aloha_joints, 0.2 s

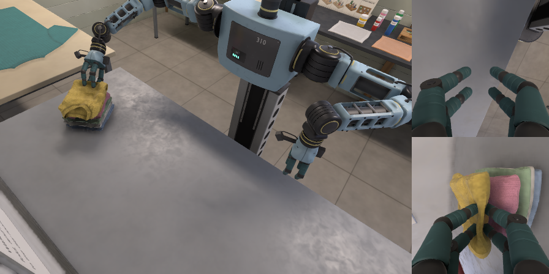R joints 67 97 -89 92 -31 35 -76, 494 -478 130, 69 41 -60, -51 -31 -80, 1, tips 19 -8 131, 19 9 133, -19 9 132, -19 -8 132. L joints 95 97 -95 137 -91 90 -125, 318 339 151, 0 0 -100, -97 -26 -1, 27, tips 19 22 131, 19 -21 131, -19 -21 131, -19 21 131. Torso joints 681. Base. Camera 886 377 787, -56 -38 -74, -63 77 9
[1.665, 1.695, -1.662, 2.390, -1.582, 1.577, -2.188, 0.24, 0.019, 0.022, 0.131, 0.019, -0.021, 0.131, -0.019, -0.021, 0.131, -0.019, 0.021, 0.131, 1.161, 1.699, -1.547, 1.603, -0.534, 0.611, -1.321, 0.01, 0.019, -0.008, 0.131, 0.019, 0.009, 0.133, -0.019, 0.009, 0.132, -0.019, -0.008, 0.132, 0.681, 0.000, 0.000, 0.000]

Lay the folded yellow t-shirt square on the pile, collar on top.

[1.665, 1.695, -1.662, 2.390, -1.582, 1.578, -2.187, 0.24, 0.019, 0.022, 0.131, 0.019, -0.022, 0.131, -0.019, -0.022, 0.131, -0.019, 0.022, 0.131, 1.148, 1.694, -1.548, 1.595, -0.557, 0.612, -1.309, 0.00, 0.019, 0.032, 0.096, 0.019, -0.043, 0.070, -0.019, -0.043, 0.072, -0.019, 0.044, 0.071, 0.682, 0.000, 0.000, 0.000]
